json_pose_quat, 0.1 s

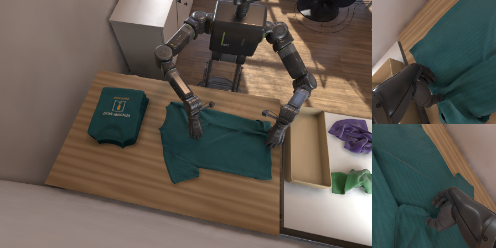R 620 -118 31, -19 -9 -98, 88 43 -21, 36, tips 15 21 125, 21 72 125, 5 73 125, -12 73 121, -27 75 109. L 584 286 32, -24 1 -97, -97 7 24, 36, tips 15 -21 124, 21 -72 126, 4 -73 125, -12 -73 122, -28 -74 109. Base. Camera 1037 -83 1070, -39 -9 -92, -21 98 -1
{"right": {"position": [0.620, -0.118, 0.031], "rotation": [0.055, -0.528, -0.843, 0.089], "gripper": 0.036, "thumb": [0.015, 0.021, 0.125], "index": [0.021, 0.072, 0.125], "middle": [0.005, 0.073, 0.125], "ring": [-0.012, 0.073, 0.121], "little": [-0.027, 0.075, 0.109]}, "left": {"position": [0.584, 0.286, 0.032], "rotation": [0.084, 0.677, -0.726, -0.088], "gripper": 0.036, "thumb": [0.015, -0.021, 0.124], "index": [0.021, -0.072, 0.126], "middle": [0.004, -0.073, 0.125], "ring": [-0.012, -0.073, 0.122], "little": [-0.028, -0.074, 0.109]}, "base": [0.000, 0.000, 0.000]}

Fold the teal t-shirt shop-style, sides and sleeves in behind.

{"right": {"position": [0.622, -0.118, 0.042], "rotation": [0.050, -0.536, -0.839, 0.079], "index": [0.021, 0.073, 0.125], "middle": [0.005, 0.072, 0.125], "ring": [-0.012, 0.073, 0.122]}, "left": {"position": [0.586, 0.287, 0.041], "rotation": [0.076, 0.678, -0.726, -0.083], "thumb": [0.015, -0.022, 0.124]}}
